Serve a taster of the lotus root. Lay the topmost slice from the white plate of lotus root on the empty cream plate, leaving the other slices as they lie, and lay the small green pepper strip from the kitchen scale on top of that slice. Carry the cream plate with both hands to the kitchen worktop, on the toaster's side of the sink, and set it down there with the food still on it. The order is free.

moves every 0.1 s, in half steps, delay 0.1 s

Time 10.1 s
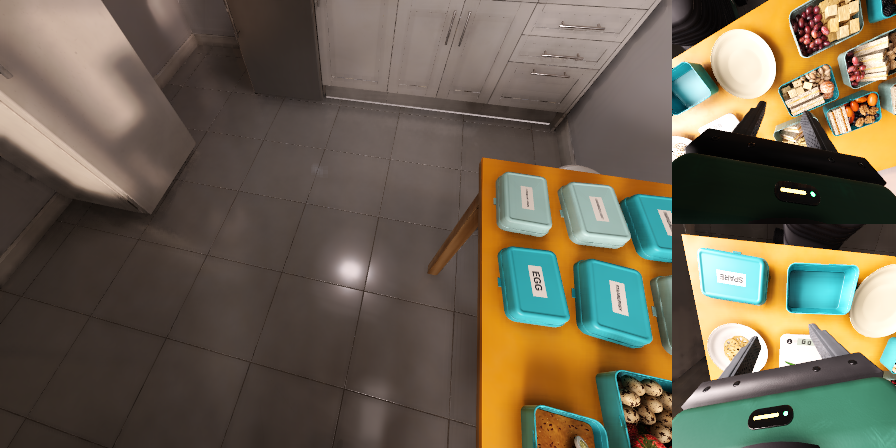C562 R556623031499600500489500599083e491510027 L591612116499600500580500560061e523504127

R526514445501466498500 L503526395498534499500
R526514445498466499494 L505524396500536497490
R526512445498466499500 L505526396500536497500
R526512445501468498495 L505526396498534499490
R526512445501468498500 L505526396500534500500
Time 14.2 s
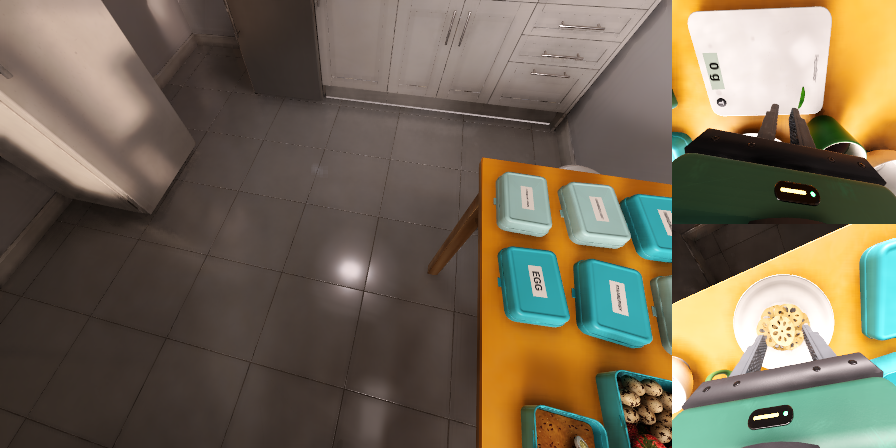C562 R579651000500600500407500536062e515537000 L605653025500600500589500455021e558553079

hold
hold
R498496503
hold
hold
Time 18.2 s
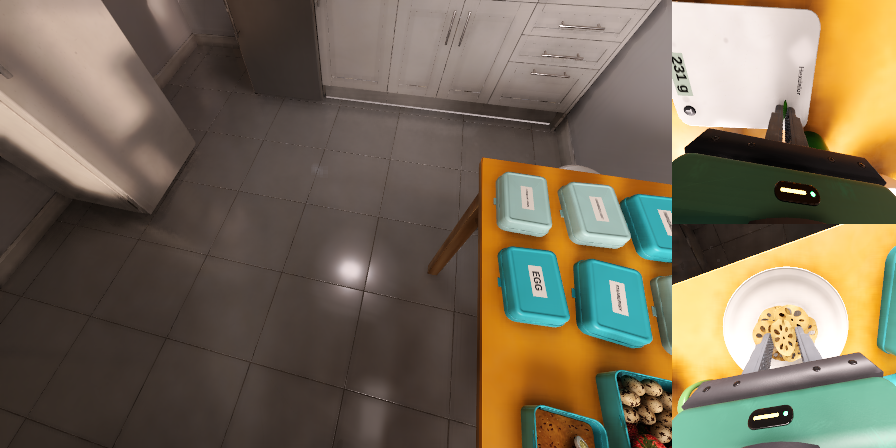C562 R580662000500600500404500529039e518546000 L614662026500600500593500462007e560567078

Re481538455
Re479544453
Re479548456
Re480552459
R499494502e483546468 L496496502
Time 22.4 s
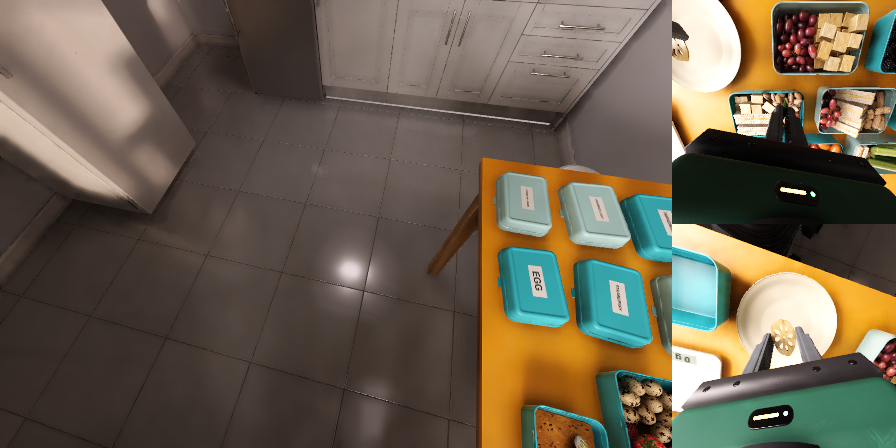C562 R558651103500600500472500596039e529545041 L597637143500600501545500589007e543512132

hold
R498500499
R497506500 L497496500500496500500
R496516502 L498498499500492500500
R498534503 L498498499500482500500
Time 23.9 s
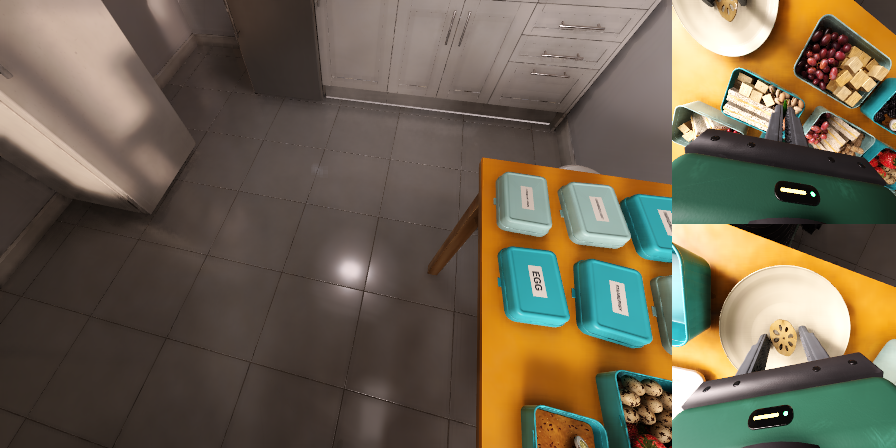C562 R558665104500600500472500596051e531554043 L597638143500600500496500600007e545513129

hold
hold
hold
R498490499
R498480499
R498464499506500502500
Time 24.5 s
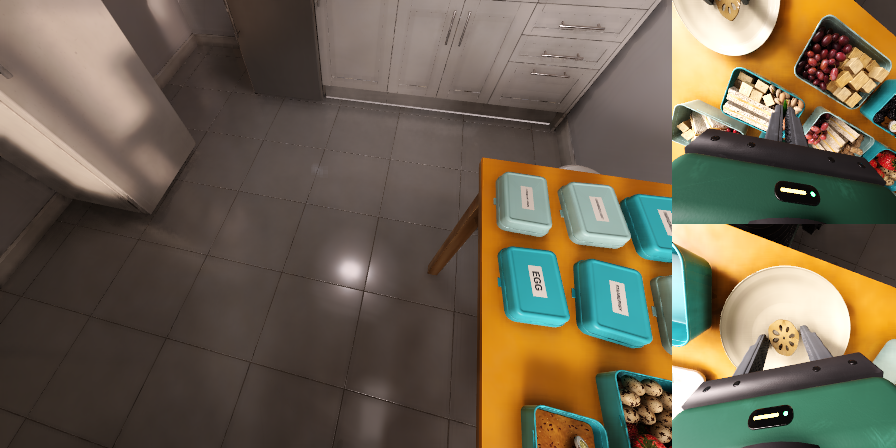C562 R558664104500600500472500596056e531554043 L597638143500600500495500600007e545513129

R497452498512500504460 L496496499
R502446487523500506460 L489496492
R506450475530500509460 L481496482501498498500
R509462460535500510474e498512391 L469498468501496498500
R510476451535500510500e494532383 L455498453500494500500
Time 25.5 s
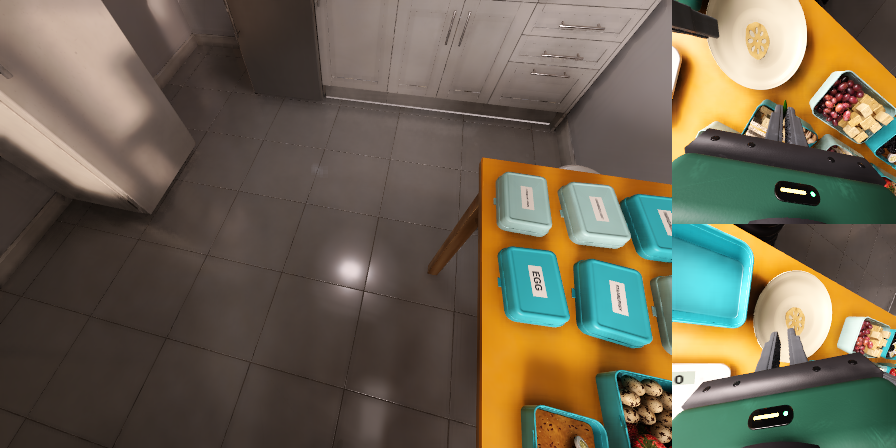C562 R563649088487588545475453585015e526559000 L580639125501600500486500599007e534506120

R512510452533500509500 L424510424500488500500
R508526464527500510500 L429524430500490500500
R504536476520500507500 L438542439499490502500
R502534490510500502500 L459556461499492502500
R500524497 L481558482497494500500
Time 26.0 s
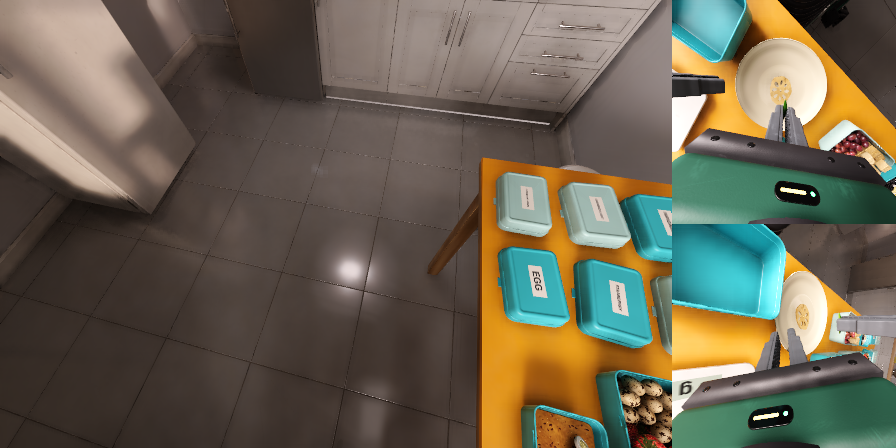C562 R566654077481572567480430569015e520579000 L561645106500600501476499597007e530504110

R498512503 L493544495497494500500
L497526500
L497510500
hold
hold
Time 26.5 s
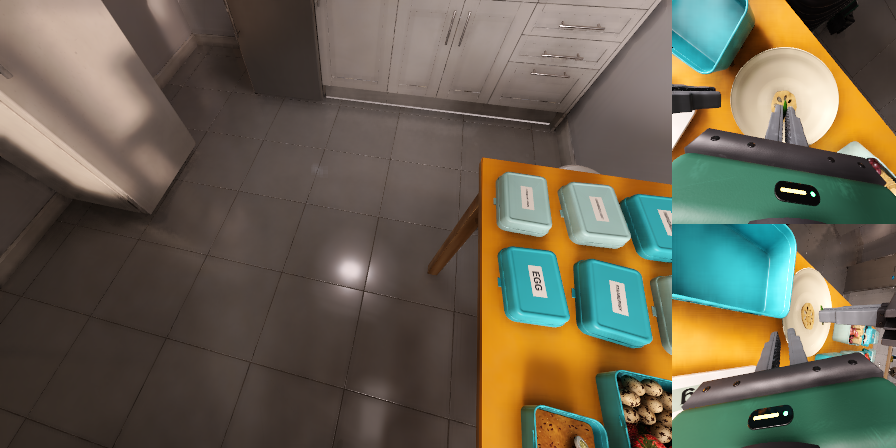C562 R566658077481571568480429568015e520582000 L558656104500600500472500596007e540511107

hold
L500504500
L500512500
L501520498
L501526498
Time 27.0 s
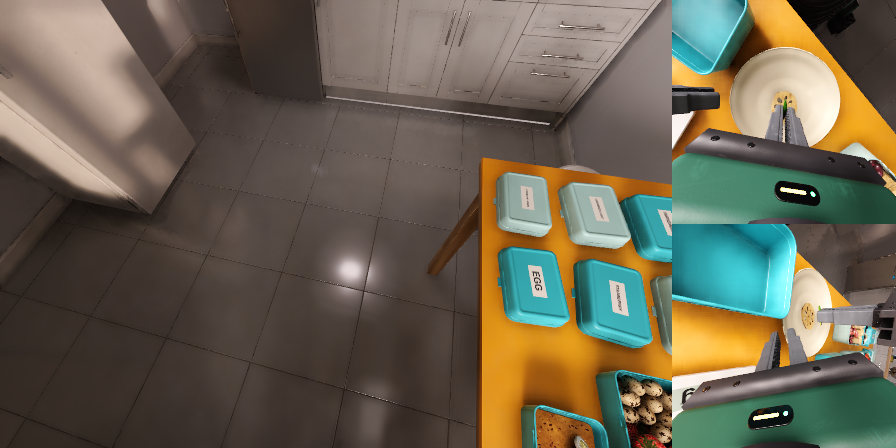C562 R566658077481571568480429568015e520582000 L558657104500600500472500596007e542512107

L501524498
L500516500
L498510499
L497506500
L497502500
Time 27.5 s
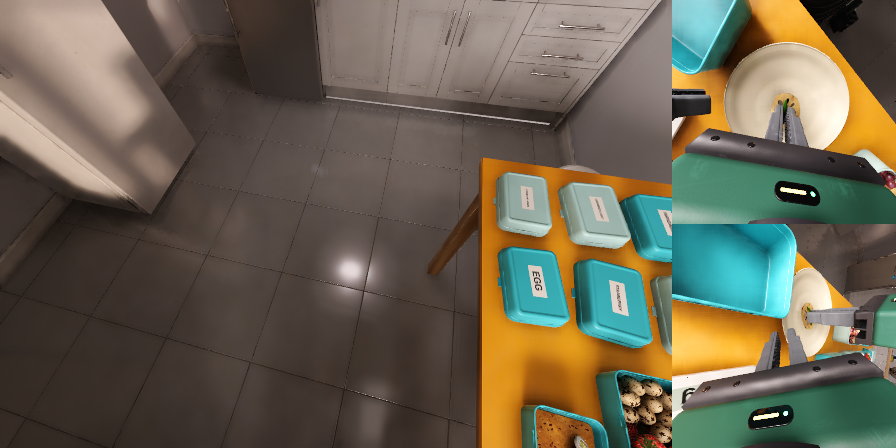C562 R566658077481571568480429568015e520582000 L559663103500600500472500596007e548517106

L497498500501500498514
L498496499501500498508
hold
hold
L499498502
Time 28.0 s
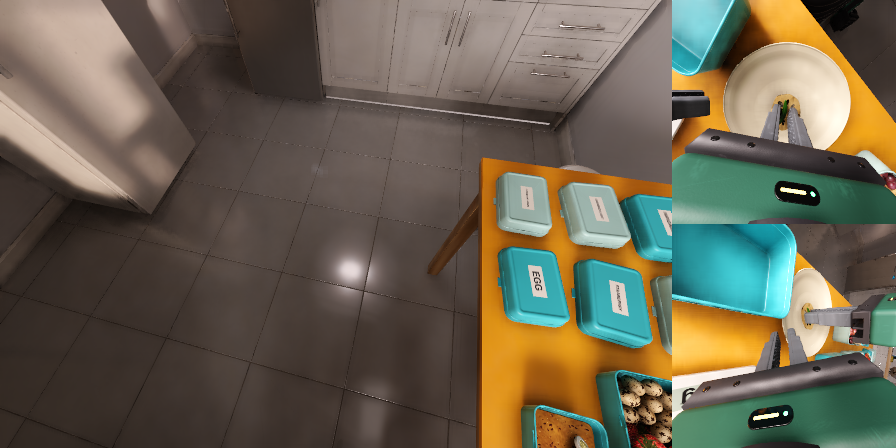C562 R566658077481571568480429568015e520582000 L559663103500600500472500596015e548518105

hold
hold
hold
hold
L498490499
L499482502498500499500
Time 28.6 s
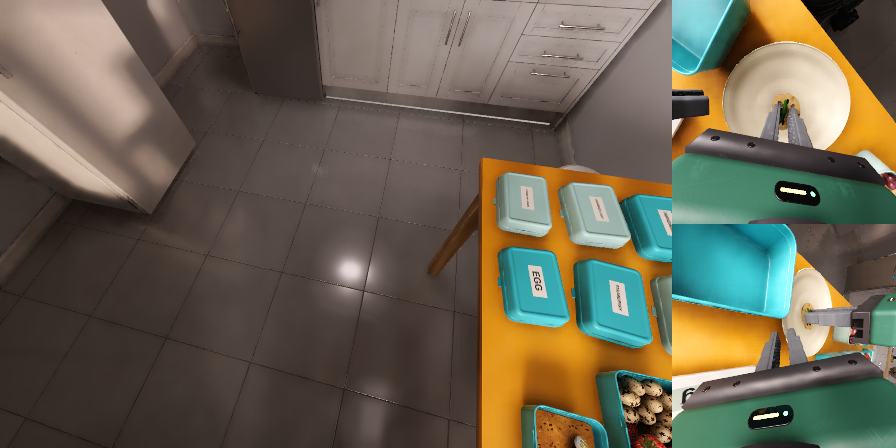C562 R566658077481571568480429568015e520582000 L559664103500600500472500596015e548518106

L505474513490500498500
L513470526481500496500
L518474537477500494500
L520482541473500493500
L520486541471500492500
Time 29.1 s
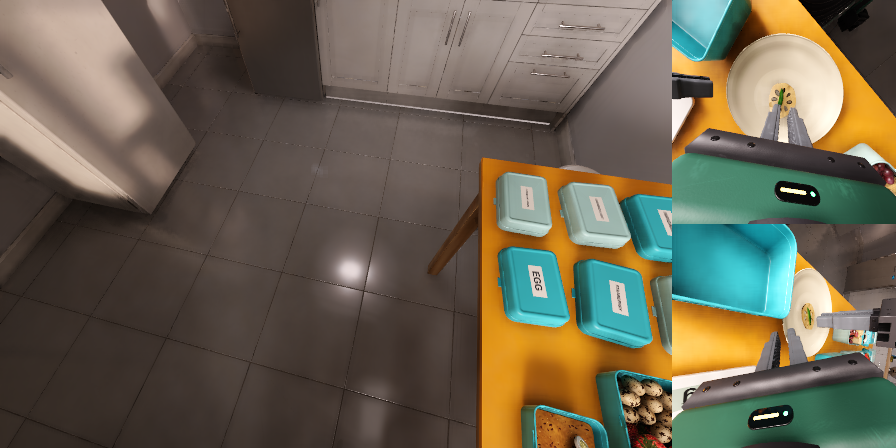C562 R566658076481571568480429568015e520582000 L562658108503599490473511596015e546513124

L518486544470500491500
L511486547468500490500
L494488550465498490500
L475492549463498491500
L460494543462500488500
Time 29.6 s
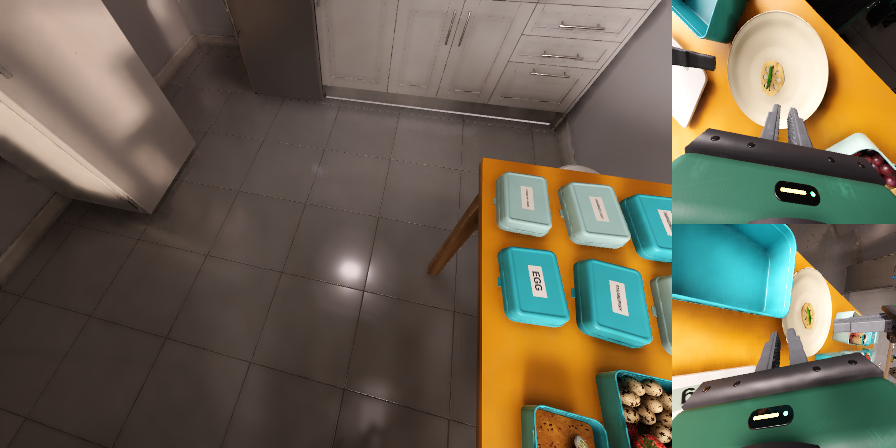C562 R566658077481571568480429568015e520582000 L565655119510594466474535590015e533521167

L449496535462500488500e364582610
L444500527464500489500e370582580
L449504523468500490500e389580554
L462510515477500494500e429560531
L480514508
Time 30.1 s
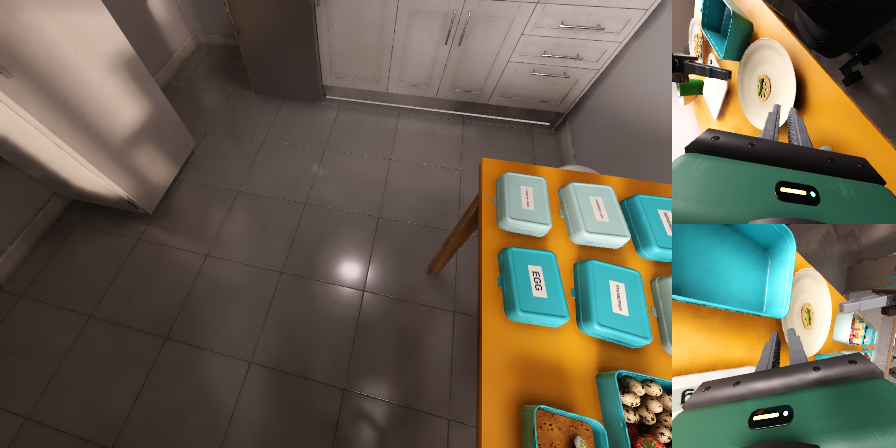C562 R566658077481571568480429568015e520582000 L553655130519574435480568571015e499541193

L492510501
hold
L498498499500500500500
hold
hold
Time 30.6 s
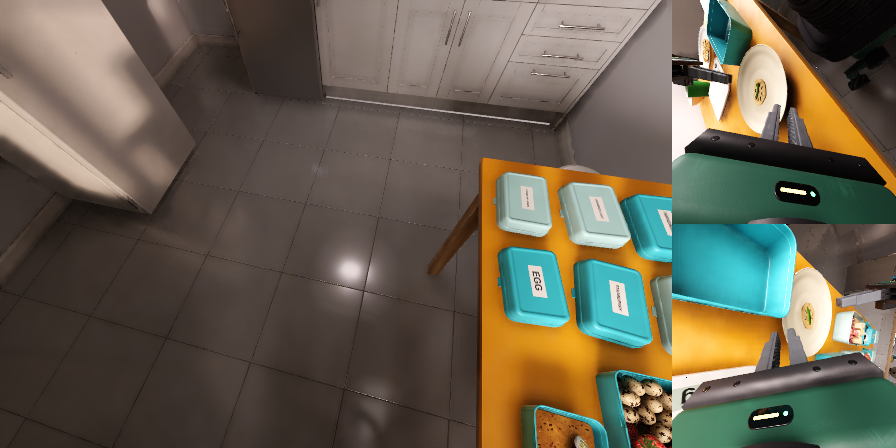C562 R566658077481571568480429568015e520582000 L550658131520571432480571568015e495546195

R498500503 L499502494
R496506509 L501506488
R493512517 L504512481
R489516522 L506514477
R491514520 L504512481
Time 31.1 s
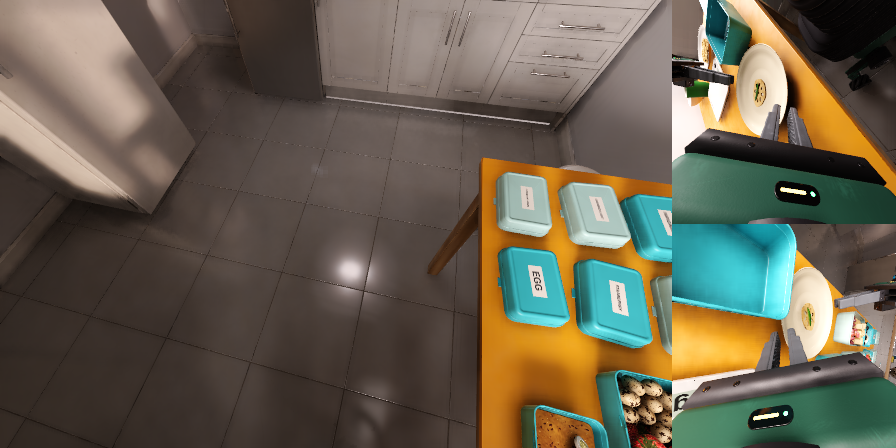C562 R566659079481571568480429568015e520583000 L551660129520570432480571568015e497548196

R492508514e503516507 L502508484
R496504509500500500500e501512506 L501506488
R495502507 L499502492
L498500496
R497500500
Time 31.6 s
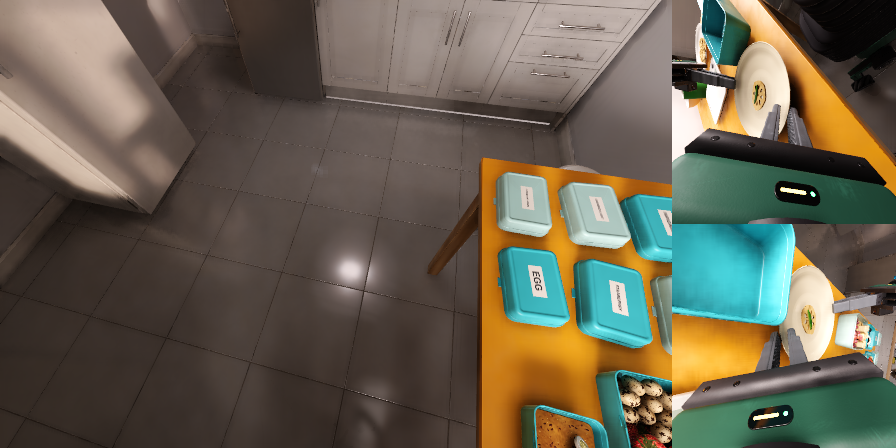C562 R565662083480571568480429568015e521585000 L552662125520570432480571568015e501551197

hold
L498496499
R497496500500500500485 L498496499500500500485
hold
hold
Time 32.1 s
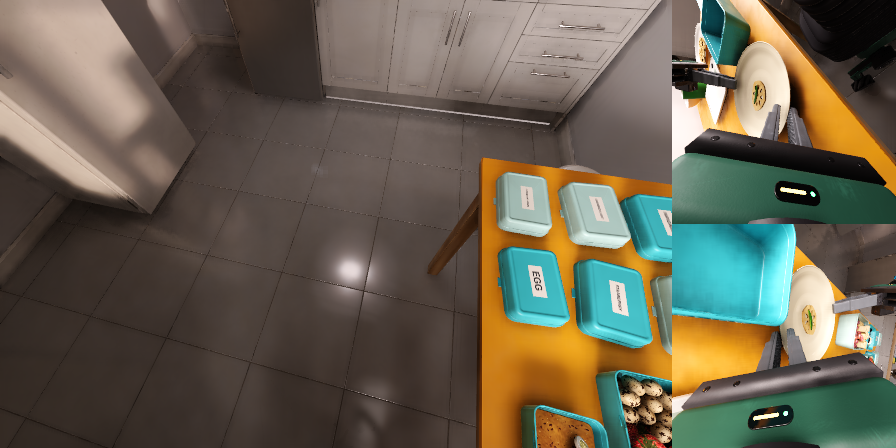C562 R565663083480571568480429568006e521586000 L552663125520571432480571568011e501551197

L498496496500500500500
hold
hold
R496490502 L498490496
R496482502 L498482496
R496466502 L498468496
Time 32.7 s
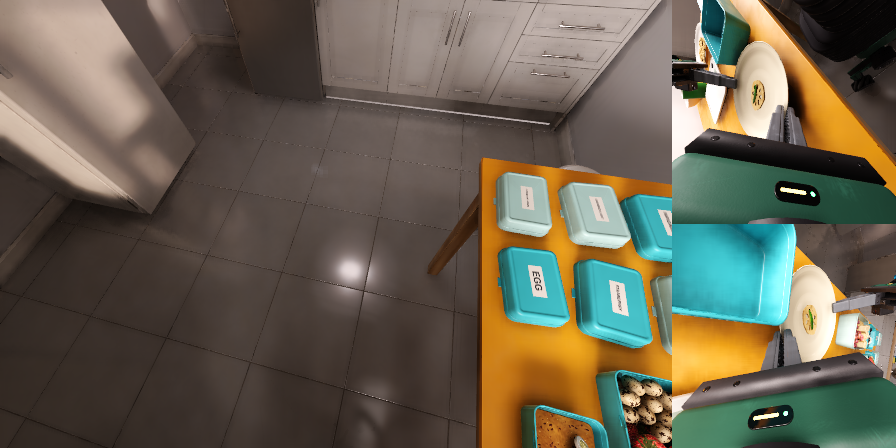C562 R565662083480571568481429568005e521586000 L552662125520570432480571568005e501550197

R494452501 L498454496
R493434500500502500500 L500436497502504501500
R491420499500506500500 L502422497500508500500
R491410489500512500500 L511412488500512500500
R491408474500516500500e467442460 L520408475500518500500
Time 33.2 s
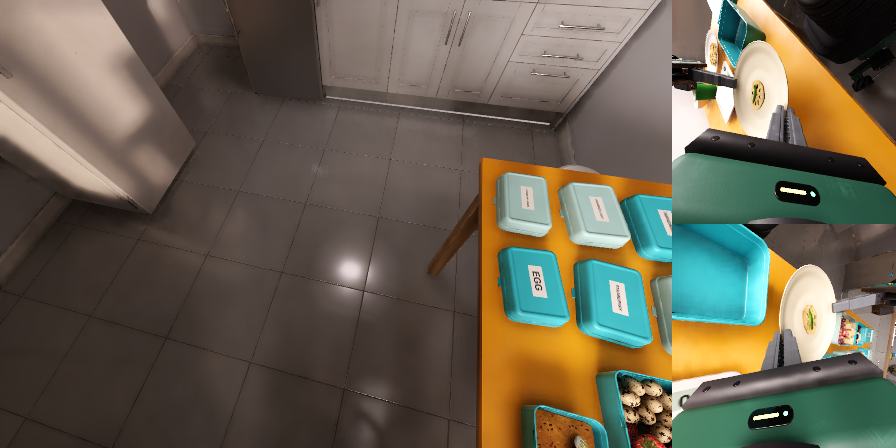C562 R564651083482571568482429568005e520576000 L553651125518571432481571568005e498538192

R498422450500518500500e456458452 L530422450500520500500
R506442429500518500500 L539442427500522500500
R513460416502520501500 L545460415500522500500
R513472412502520501500 L547470409500522500500
R513476412500518500500 L547476406500520497500
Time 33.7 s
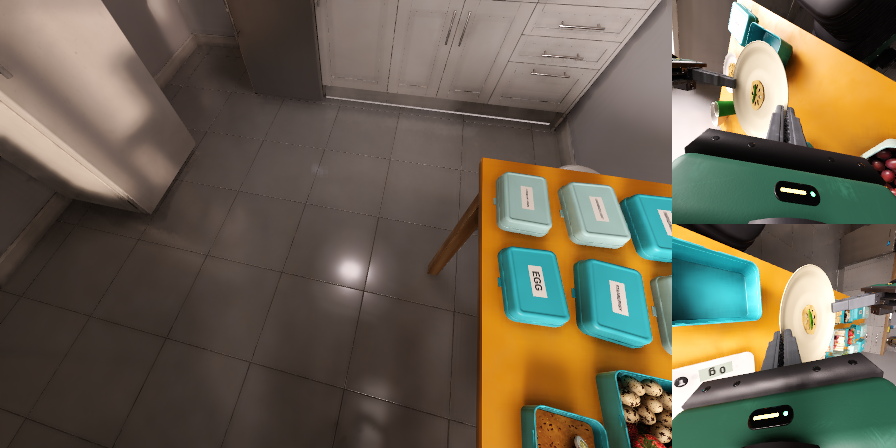C562 R565632068495570571495429570004e507565000 L562632112505571430494571571005e510527184

R513476412498518499500 L547474406500520497500
R512476413498520499500e452488471 L546474407501522498500
R514476414499520502500e457496474 L547474406501522498500
R515476413500518500500 L546474403500520500500
R515476413500518500500 L546474403498520499500
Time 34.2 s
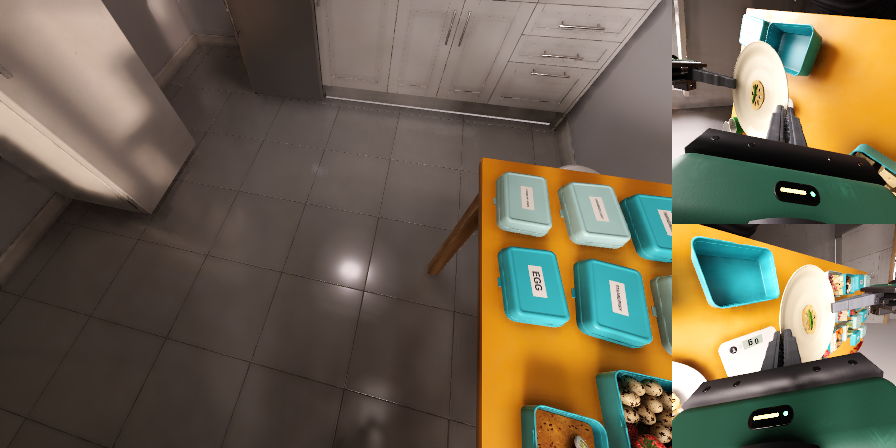C562 R570626044509570570509429570004e493562000 L575626087491571430508571570005e534528173

R514476414500520500500 L546476403500520497500e578522438
R514476417498520499500 L546476403500520497500
R515478420498518499500 L544476406500518497500
R515478427499516502500 L541478414500516497500
R511482439499514502500 L535480427500514497500
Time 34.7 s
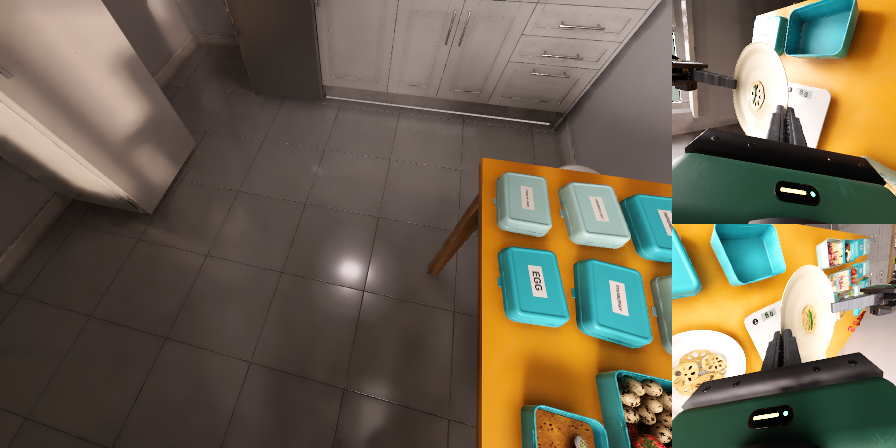C562 R574621020523570568522429567004e483559000 L588621062477570433522571567005e555534156

R508484454500512500500 L526484442500510497500
R505488472500506500500 L515488462500506497500
R503490485500504500500 L509492477
R500494497 L505494489
L501496496501500498500
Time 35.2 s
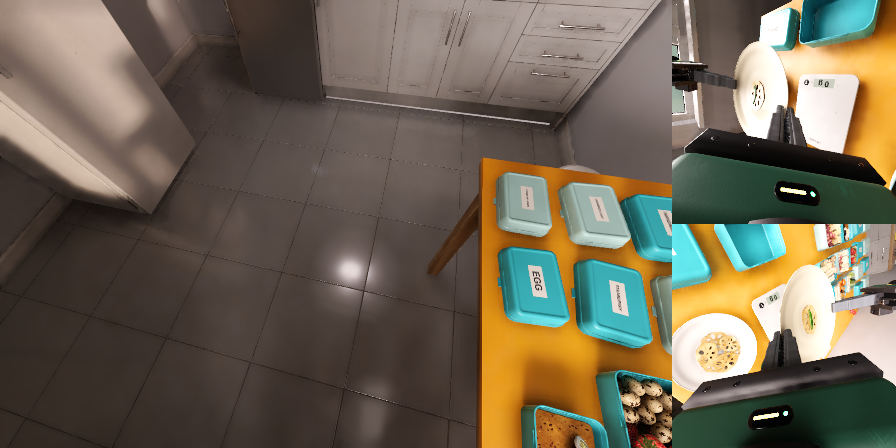C562 R577618008529570565528429564004e479558000 L594618049471570435528571565005e563538144

hold
hold
hold
B500502501
B499505503
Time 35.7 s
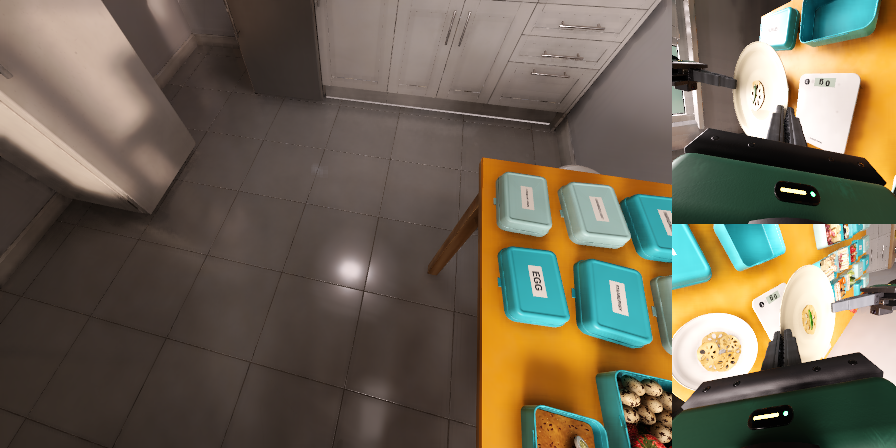C562 R577618008529570565529429564004e479557000 L595618049470571436529571565005e563538143

B499508504
B499512506
B498516509
B497519510
B497522512
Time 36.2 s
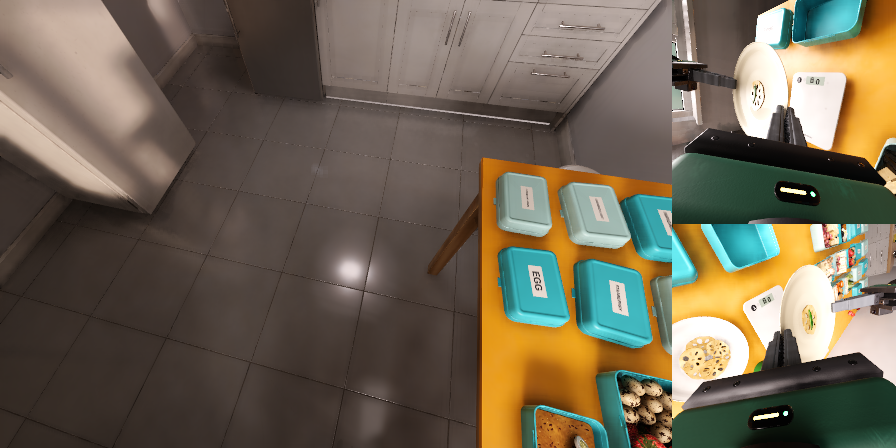C562 R580618015528570566527429564004e483557000 L597618056472571435527570566005e563538150

B497526514
B496529515
B495532517
B495535519
B495538520
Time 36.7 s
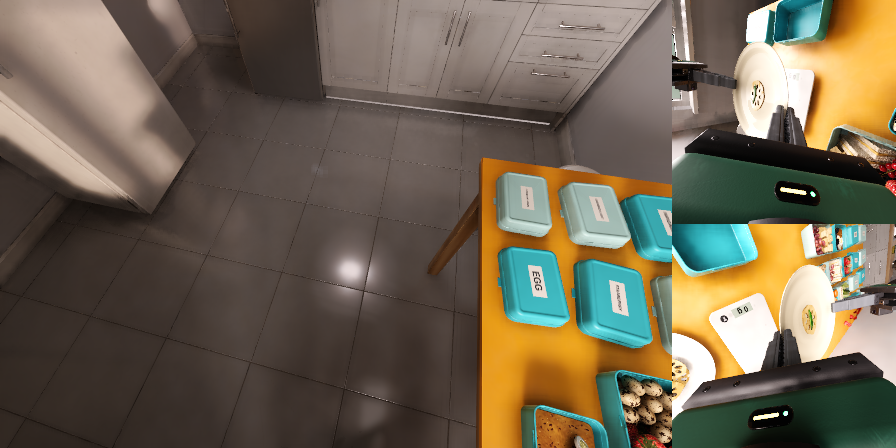C562 R588618039524570567523429566004e494557000 L603618081476571434523571567005e564538170

B494541522
B494544524
B493546525
B493549526
B492552528
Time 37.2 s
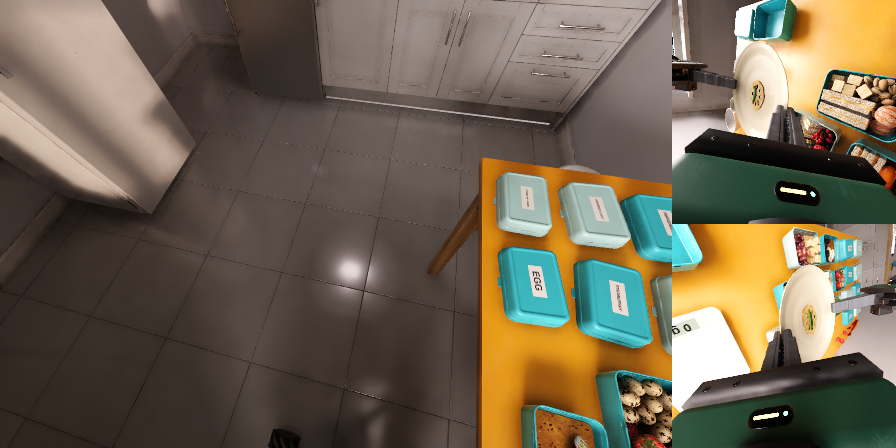C562 R597618071518570569518429568004e509557007 L608618114481571432518571569005e562538202

L499496502 B492554529
B492556530
B491559532
B490561533
B490563534
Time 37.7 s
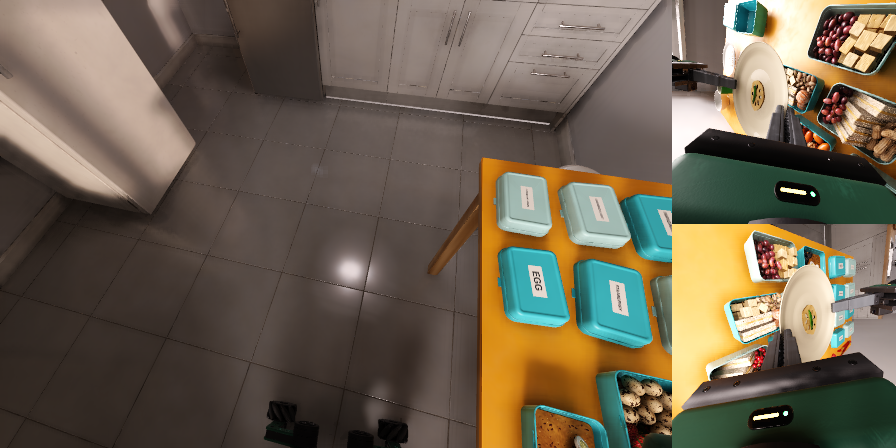C562 R606618122509570571509429569004e525557043 L611618166490571430509571570005e555538243

B490564535
B490566535
B490567536
B489569537
B489570537
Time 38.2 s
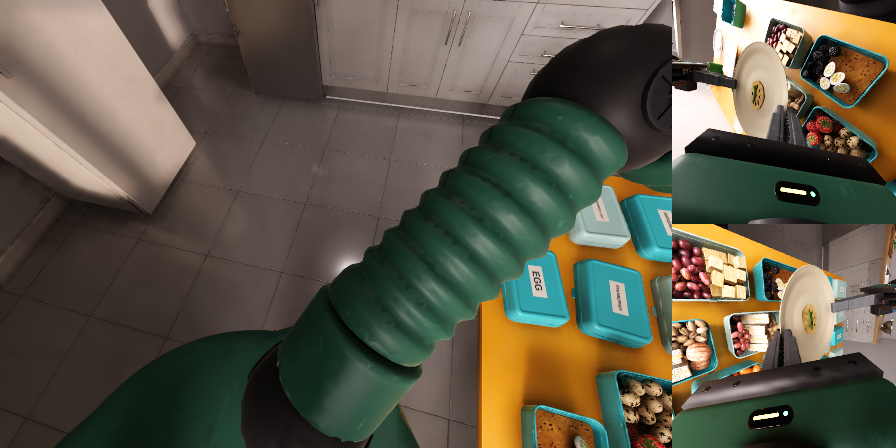C562 R608618178499570571499429570004e538557088 L607618222500571429499571571005e541538290

B489571538
B489571539
B488572539
B488573539
B488573539
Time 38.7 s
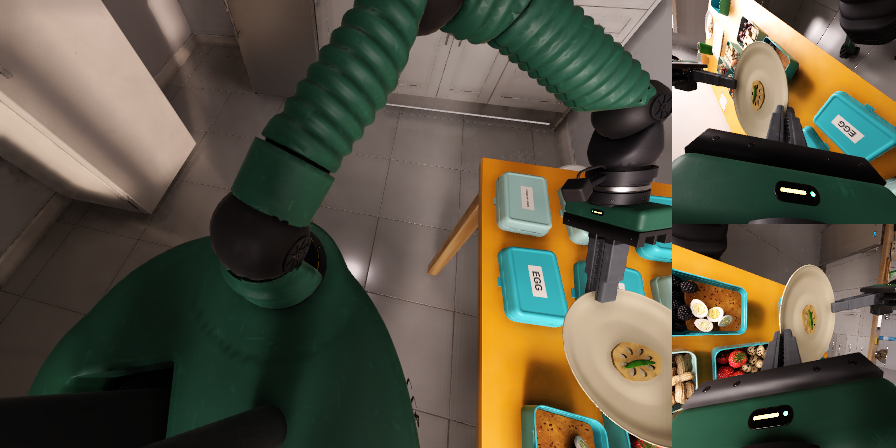C562 R601618238489570570489429569004e545557138 L594618282510571430488571570005e518538338

B489573540
B489573540
B488573539
B488573539
B489573539
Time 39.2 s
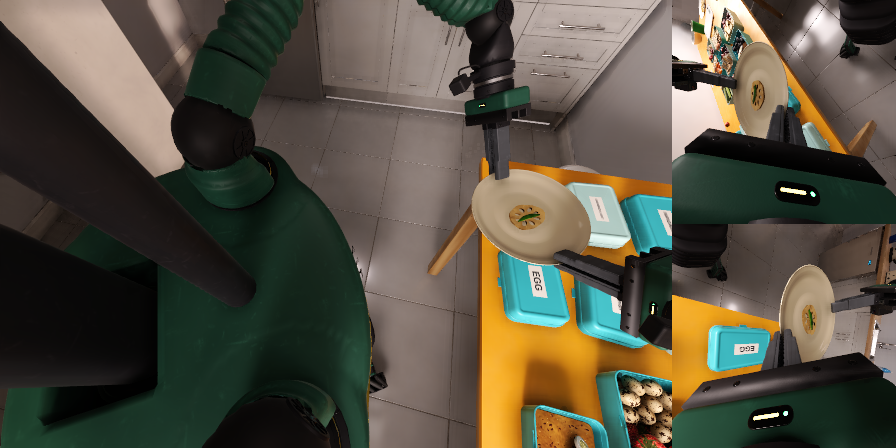C562 R584618298478570568478429567004e545557191 L571618340521571433477571567005e487538384

B489572539
B488571538
B489570537
B489569537
B489567537
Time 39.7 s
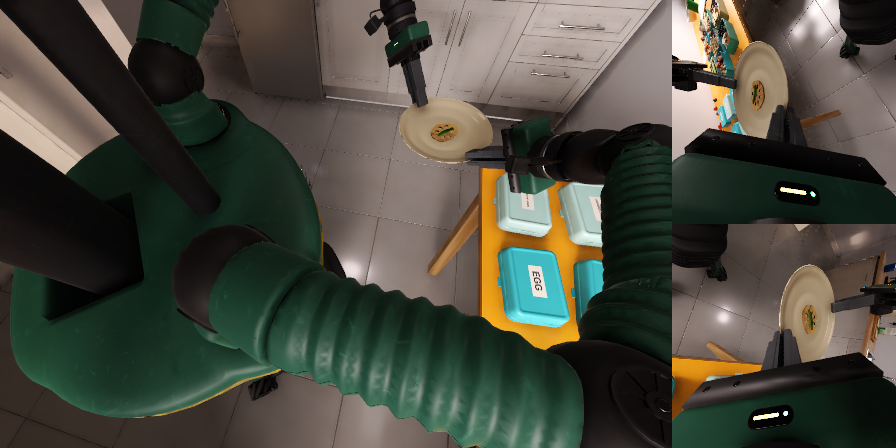C562 R562618348469570564470429563004e537557242 L543618388530571436469571563005e450538424

B490566536
B490564535
B490563533
B491561532
B491559532
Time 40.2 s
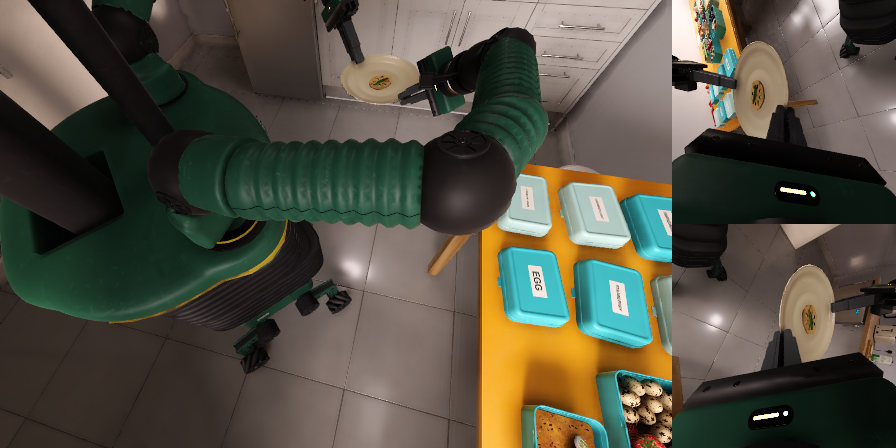C562 R533618396460570559461429559004e523557287 L509618433539571441460571558005e412538455

B491556531
B492554529
B492552528
B493550527
B493547525
